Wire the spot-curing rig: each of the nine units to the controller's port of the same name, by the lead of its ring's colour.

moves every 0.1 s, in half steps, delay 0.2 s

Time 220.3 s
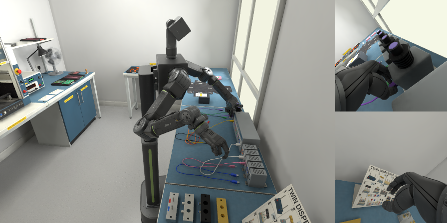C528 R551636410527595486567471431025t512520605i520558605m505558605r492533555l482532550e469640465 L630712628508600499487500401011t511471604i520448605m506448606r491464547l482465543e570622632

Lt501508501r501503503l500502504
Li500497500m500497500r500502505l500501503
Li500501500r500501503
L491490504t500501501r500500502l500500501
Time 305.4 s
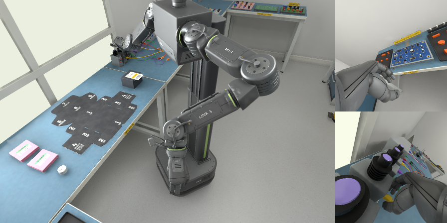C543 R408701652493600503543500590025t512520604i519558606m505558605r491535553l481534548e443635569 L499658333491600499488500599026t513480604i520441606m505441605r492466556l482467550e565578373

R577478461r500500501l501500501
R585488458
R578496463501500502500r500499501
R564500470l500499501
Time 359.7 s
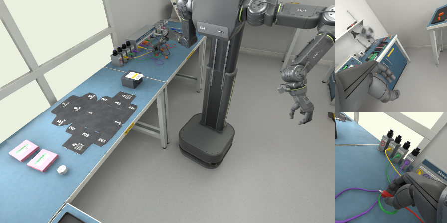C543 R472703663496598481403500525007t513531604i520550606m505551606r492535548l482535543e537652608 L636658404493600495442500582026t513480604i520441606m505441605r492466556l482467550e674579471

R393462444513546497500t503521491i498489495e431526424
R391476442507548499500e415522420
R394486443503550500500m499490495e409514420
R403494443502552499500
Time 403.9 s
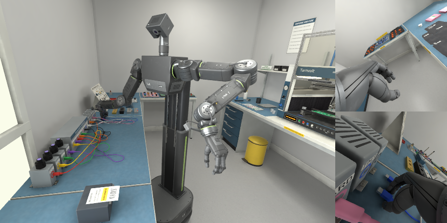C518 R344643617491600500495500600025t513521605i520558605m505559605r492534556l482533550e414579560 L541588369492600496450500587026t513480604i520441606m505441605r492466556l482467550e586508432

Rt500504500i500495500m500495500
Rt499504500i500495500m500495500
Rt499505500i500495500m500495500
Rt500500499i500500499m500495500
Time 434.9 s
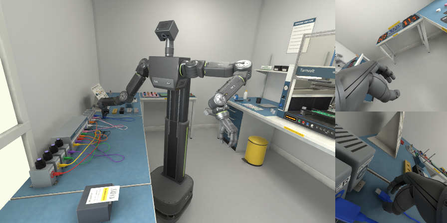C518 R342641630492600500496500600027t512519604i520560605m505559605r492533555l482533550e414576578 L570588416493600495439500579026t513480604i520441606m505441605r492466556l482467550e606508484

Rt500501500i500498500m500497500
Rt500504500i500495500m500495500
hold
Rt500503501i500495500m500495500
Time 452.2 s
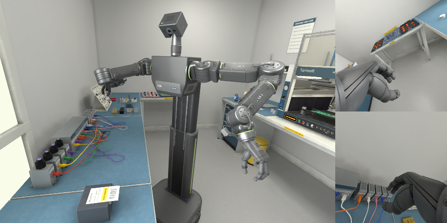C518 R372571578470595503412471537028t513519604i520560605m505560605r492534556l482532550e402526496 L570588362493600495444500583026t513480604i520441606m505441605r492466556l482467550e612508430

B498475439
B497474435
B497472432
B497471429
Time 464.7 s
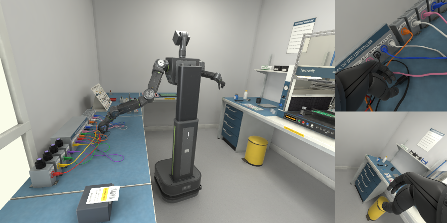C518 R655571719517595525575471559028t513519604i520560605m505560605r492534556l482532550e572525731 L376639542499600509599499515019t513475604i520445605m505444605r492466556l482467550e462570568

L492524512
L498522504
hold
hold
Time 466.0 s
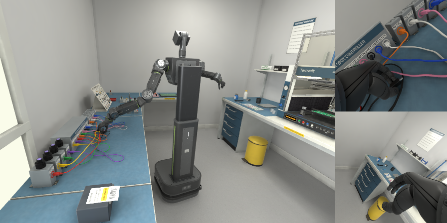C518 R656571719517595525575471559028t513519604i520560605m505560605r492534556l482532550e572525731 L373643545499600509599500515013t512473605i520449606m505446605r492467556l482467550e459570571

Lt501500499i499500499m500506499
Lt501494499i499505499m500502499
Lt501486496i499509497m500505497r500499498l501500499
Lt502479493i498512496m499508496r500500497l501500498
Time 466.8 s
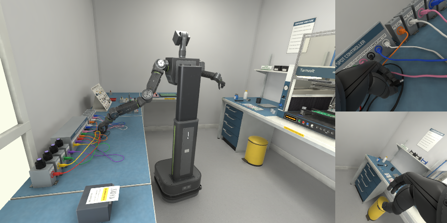C518 R655571719517595525575471559028t513519604i520560605m505560605r492534556l482532550e572525731 L373643546499600509599500515007t511471605i520453606m505450605r492466553l482467549e459570571

Lr500500498l500500498
hold
Lr500500498l500499498
L504496498
L510484496
L518468495r500499498l500499498
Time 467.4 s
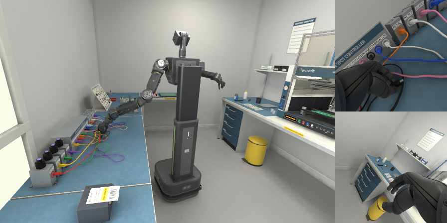C518 R656571719517595525575471559028t513519604i520560605m505560605r492534556l482532550e572525731 L373643546499600509599500515007t511471605i520452606m505450605r492466550l482467545e459570571

L528452493
L534440495
L532426495
L522424509500494500500t504477491r499499500e552502490
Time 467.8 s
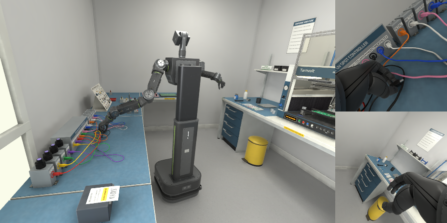C518 R655571719517595525575471559028t513519604i520560605m505560605r492534556l482532550e572525731 L375640545499600509599499515007t511471605i520453606m505450605r492466548l482465543e463570569

L509432536500484500500
L498448560500472500500
L491464574500462500500
L489476578500458500500
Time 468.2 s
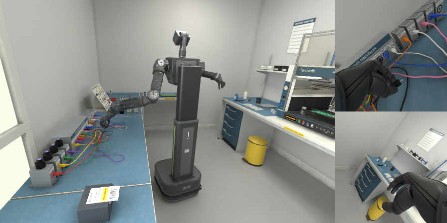C518 R656571719517595525575471559028t513519604i520560605m505560605r492534556l482532550e572525731 L379629546499600509598499518007t511471605i520452606m505450605r491465547l482465543e471571567

L489486576500456500500
L489492574500456500500
L489496574500454500500
L489498574500454500500
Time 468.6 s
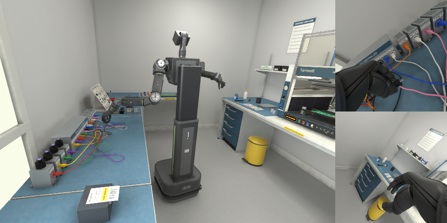C518 R655571719517595525575471559028t513519604i520560605m505560605r492534556l482532550e572525731 L378624558497600508593499537007t511471605i520452606m505450605r491465547l482465543e474577576

L491500576500456500500
L489498576500456500500
L489498576500456500500
L491500574500456500500
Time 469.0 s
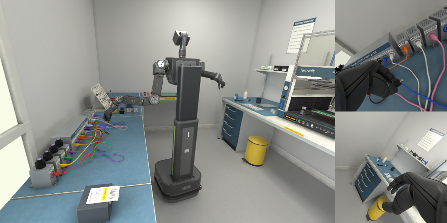C518 R655571719517595525575471559028t513519604i520560605m505560605r492534556l482532550e572525731 L376624569495600508581499559007t511471605i520452606m505450605r491465547l482465543e471583589

L491500574500456500500
L491500574498456500500
L489502576498456500500
L489506576498456500500e464496603
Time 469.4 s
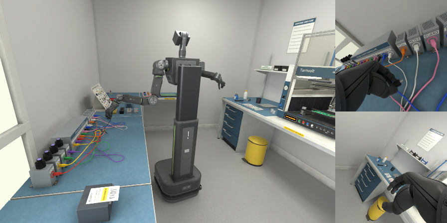C518 R655571719517595525575471559028t513519604i520560605m505560605r492534556l482532550e572525731 L374624581494600507565499576007t511470605i520453606m505450606r491465547l482465543e467586603

L489512576500456500500e460490614
L491514570500458500500e462484615
L492516560500464500500e466480603
L496512544500474500500e473480579
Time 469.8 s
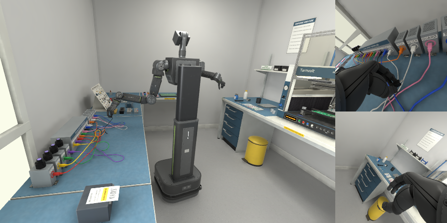C518 R655571719517595525575471559028t513519604i520560605m505560605r492534556l482532550e572525731 L372625593492600504546500589007t510470605i520453606m505450606r491465547l482465543e462586618

L497508526e484486551
Lm500511494r500499499e491492524
hold
L502500500
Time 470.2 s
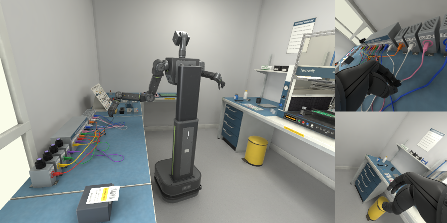C518 R655571719517595525575471559028t513519604i520560605m505560605r492534556l482532550e572526731 L371627601492600503530500595007t511470605i520453606m505450606r491465547l482465543e458583631

hold
hold
hold
hold
L502500496t506477491
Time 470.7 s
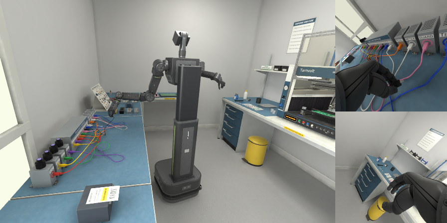C518 R656571719517595525575471559028t513519604i520560605m505560605r492534556l482532550e572526731 L371627601492600503530500596007t511471605i520453606m507450605r491464547l482465543e457583632

hold
hold
hold
hold
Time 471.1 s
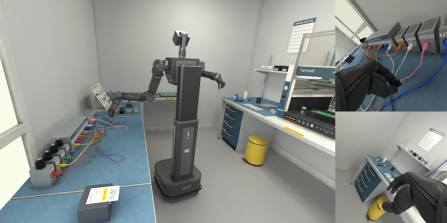C518 R655571719517595525575471559028t513519604i520560605m505560605r492534556l482532550e572526731 L371627601492600503530500595007t512471605i520453606m506450605r491464547l482465543e457583632

B502499501
B509498506
B520495513
B532493521
B543491527
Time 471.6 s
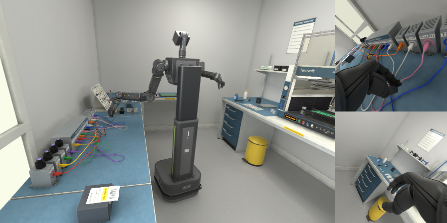C518 R654570721517595525575471560028t513519604i520560605m505560605r492534556l482532550e571526733 L371627601491600503529499596007t512471605i520453606m506450605r491464547l482465543e457583633

B551490532
B555488535
B557488537
B558488537
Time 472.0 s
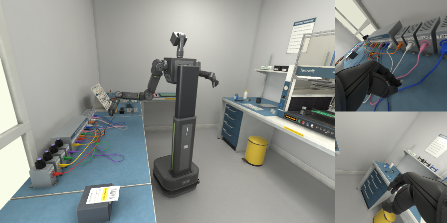C518 R642571750515595526569471566028t513519604i520560605m505560605r492534556l482532550e560526752 L369627607491600502521500598007t512471605i520453606m507450605r491464547l482465543e453583644

B556489535
B550489532
L500500498500498500500 B543491527
B533493522
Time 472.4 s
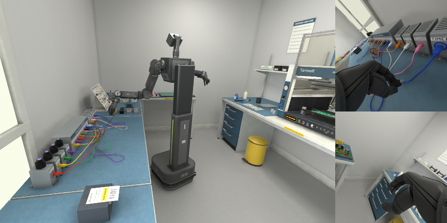C518 R623571784512595528562471573028t513519604i520560605m505560605r492534556l482532550e541526777 L366627613491600501511500599007t511471605i520453606m507450605r491464547l482465543e446583659

B523495514
B511497507
Lt507477490m498511495 B507498504
B511498507
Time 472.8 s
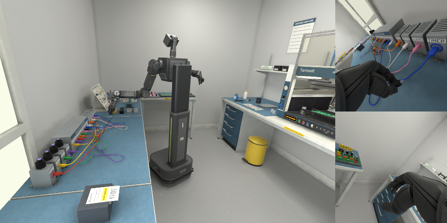C518 R611571801510595528558471576028t513519604i520560605m505560605r492534556l482532550e528526792 L364627617491600500504500600007t511471605i520453606m507450605r491464547l482465543e441583667

B523497514
B534495520
B544494525
B551493529
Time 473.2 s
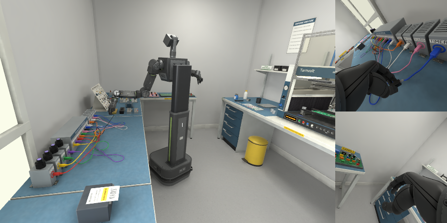C518 R606570807509595529556471578028t513519604i520560605m505560605r492534556l482532550e523526797 L364627616491600501502499600007t512470605i520453606m506450605r491464547l482465543e438583670

B556492532
B559492534
B559492534
B557493533
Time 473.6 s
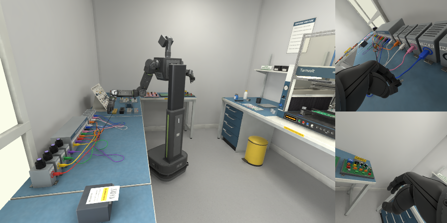C518 R582571835507595529549471582028t513519604i520560605m505560605r492534556l482532550e502526814 L358627623491600499493500600007t512470605i520453606m506450605r491464547l482465543e429583681

B552493531
B546494527
B538494522
B529495516
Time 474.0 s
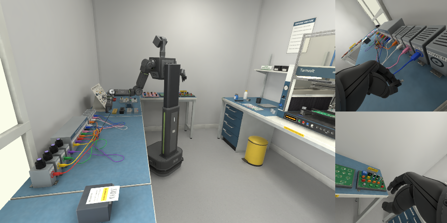C518 R554571860504595530541471587028t513519604i520560605m505560605r492534556l482532550e477526832 L351627629491600499484500599007t512470605i520453606m506450605r491464547l482465543e416583693

B518497511
hold
hold
hold
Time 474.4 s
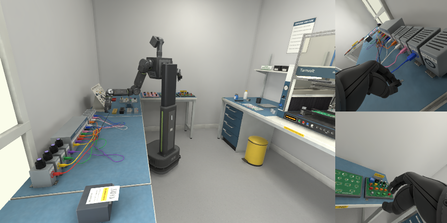C518 R541571871503595530537471588028t513519604i520560605m505560605r492534556l482532550e464526842 L348627631491600498480500598007t512470605i520453606m506450605r491464547l482465543e410583699

hold
hold
hold
R500500500
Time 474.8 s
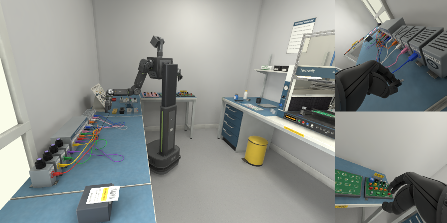C518 R543571870503595530538471588028t513519604i520560605m505560605r492534556l482532550e463526841 L349627630491600499480500598007t512470605i520452606m506450605r491464547l482465543e409583699

hold
hold
hold
hold
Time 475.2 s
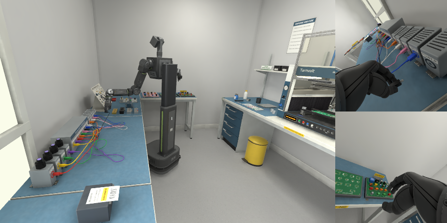C518 R542571870503595530537471588028t513519604i520560605m505560605r492534556l482532550e463526841 L349627631491600498480500598007t512470605i520452606m506450605r491464547l482465543e409583699

L482506497500494500500e472488501
L462514493500488500500e442474500
L440522490500480500500e412456495
L426524489500478500500e401448482
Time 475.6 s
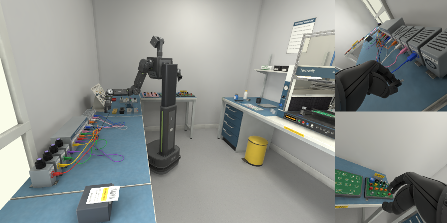C518 R542571870503595530537471588028t513519604i520560605m505560605r492534556l482532550e463526841 L348627630491600498478500598007t512470605i520452606m506450605r491464547l482465543e409583699

L428520491500482500500
L442512492500488500500
L464504495
L482500497
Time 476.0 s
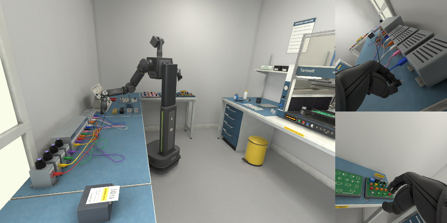C518 R542571870503595530537471588028t513519604i520560605m505560605r492534556l482532550e463526841 L337631629492600497468500595007t512470605i520452606m506450605r491464547l482465543e395576697

hold
hold
hold
R502500500 L500500500
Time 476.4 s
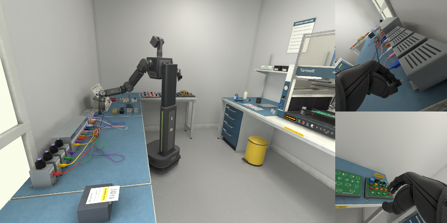C518 R542571870503595530537471588028t513519604i520560605m505560605r492534556l482532550e463526842 L333632628492600497467500594007t512470605i520452606m506450605r491464547l482465543e391573694

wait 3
L492496496
L482496493500498502500
L478496491
L480498493
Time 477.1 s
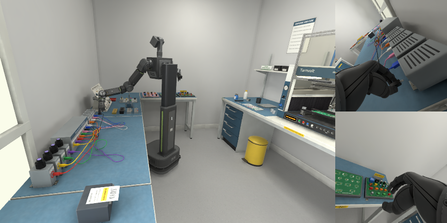C518 R542571870503595530537471588028t513519604i520560605m505560605r492534556l482532550e463526842 L333632628492600497467500594007t512470605i520452606m506450605r491464547l482465543e391573694

L484498495
L486498497
L490498498
hold
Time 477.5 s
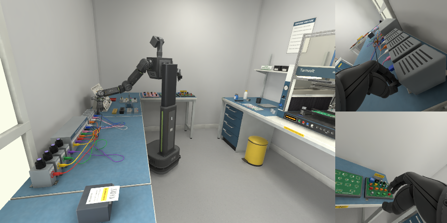C518 R542571870503595530537471588028t513519604i520560605m505560605r492534556l482532550e463526842 L329632627492600497466500594007t512470605i520452606m506450605r491464547l482465543e388570691

hold
hold
hold
L494498500t509467482i496518491m499517491r500500501l500500501
L492498500t511455467i494526485m498524485
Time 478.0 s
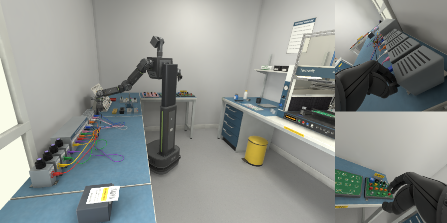C518 R542571870503595530537471588028t513519604i520560605m505560605r492534556l482532550e463526841 L329632627492600497466500594007t511470605i520452606m505449605r491464547l482465543e387569690

L488498500t512455466i493525486
L486498503m501523486r500500499
L486498503m499524484l500500499
Li493526485m499525484
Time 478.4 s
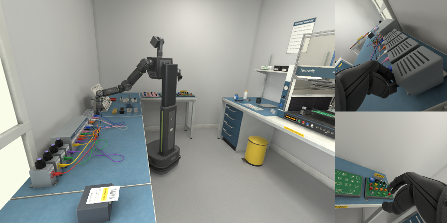C518 R542571870503595530537471588028t513519604i520560605m505560605r492534556l482532550e463526841 L328632627492600497466500594005t509469604i521453606m505449605r491464548l481465543e386569689

hold
hold
hold
L490500500t514457467i493528484
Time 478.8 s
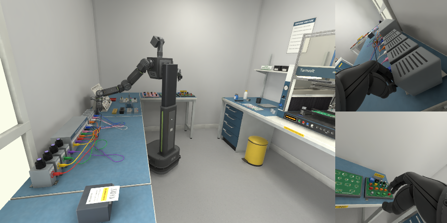C518 R542571870503595530537471588028t513519604i520560605m505560605r492534556l482532550e463526841 L328632627492600497466500594005t509468604i520452606m504449605r491464547l481465543e386568688

L486500503
L484500503
L480500505
L478500503t511457467i493527484m499524485
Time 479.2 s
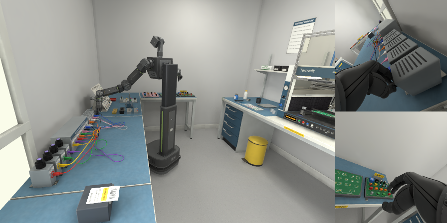C518 R543571870503595530537471588028t513519604i520560605m505560605r492534556l482532550e463526841 L327632627492600497466500594005t509468604i520452606m504449605r491464547l481465542e385568688

L480500503
L482498503
hold
hold
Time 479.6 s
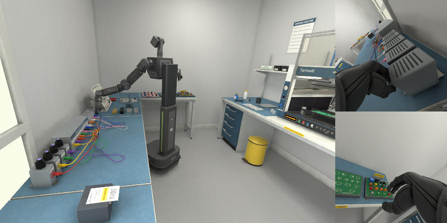C518 R543571870503595530538471588028t513519604i520560605m505560605r492534556l482532550e463526841 L326632627492600497465500594005t508467603i521451606m506449605r491464547l481465542e384567687

hold
L492498500
L500496498
L504496498
L506496498
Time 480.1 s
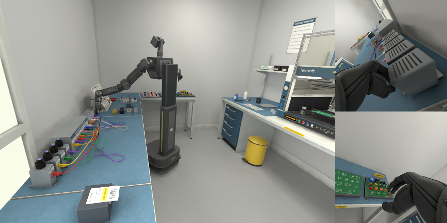C518 R543571870503595530538471588028t513519604i520560605m505560605r492534556l482532550e463526841 L326632627492600497465500594004t507467603i521451606m506449605r491464547l481465542e384566687

L506496498
hold
hold
hold
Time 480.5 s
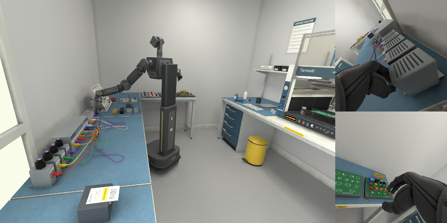C518 R542571870503595530538471588028t513519604i520560605m505560605r492534556l482532550e463526841 L326632627492600497466500594004t508467603i521452606m506449605r491464547l481465542e385568688

hold
Lt506475488i496514494m498513494
Lt500499500i500500501m500501500
Lt500501500i500499500m500499500
Lt500501499i500499499m501499499
Lt500501499i500498499m500499499
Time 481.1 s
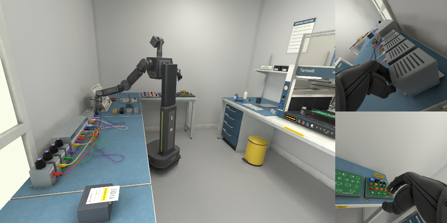C518 R542571870503595530537471588028t513519604i520560605m505560605r492534556l482532550e463526842 L326632627491600497466500594007t508469604i521451607m506448606r491464547l481465542e385568688

Lt500501499i500498499m500498499
Lt502508501i500492500m500492500r500500502l501501503
Lt504509501i499492499m499492500r500501503
Lm499496500r500502506l501501505
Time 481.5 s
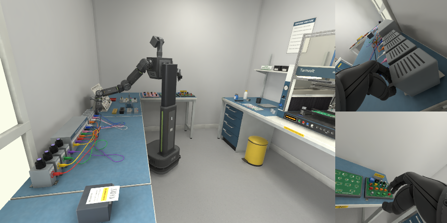C518 R542571870503595530537471588028t513519604i520560605m505560605r492534556l482532550e463526842 L327632627491600497466500594011t508471603i521449606m506446605r491464547l481465542e386568688

Li499498500m499501500r500500504l500501503
L508490502t501501500m500503500r500500503
L520474503m500502500r500500502l500500501
L540460509500504500500i500501500l501500501e520520561
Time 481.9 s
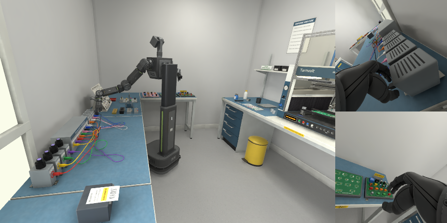C518 R542571870503595530537471588028t513519604i520560605m505560605r492534556l482532550e463526842 L327632627491600497466500594027t511479604i520441605m505440605r492466552l482467547e386568688

L562452512500510500500t501500500r500500502l501500501e537528583
L579456515500522500500t501506500i500494499m500494500l500500501e551536588
L589462515502532500500t501512500i500488499m500488500l500500501
L579468513504540500500t500512500i500487500m500488500r500501501l500500501
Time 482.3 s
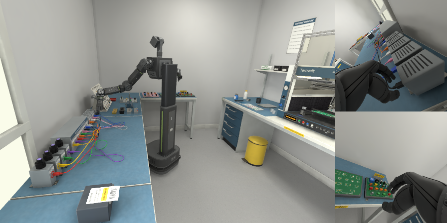C518 R542571870503595530537471588028t513519604i520560605m505560605r492534556l482532550e463526842 L331627628491600498468499595026t512480604i520442606m506442605r492466554l482467549e388571695

L556470508508544500500
L534470507512546500500i500497500
L518470503514548499500
L512470504516548499500e504502502
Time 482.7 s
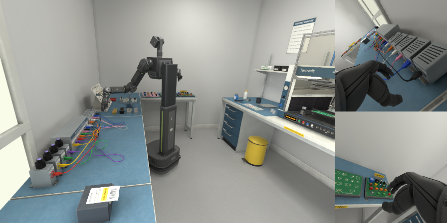C518 R542571870503595530537471588028t513519604i520560605m505560605r492534556l482532550e463526842 L342621630490600501486497599050t512492604i520429605m506429605r492466556l482467550e398577706

L510468504514548499500e490494504
L510466504514546497500e480486509
L512464504512546498500e476484507
L512464504512548498500e474482503
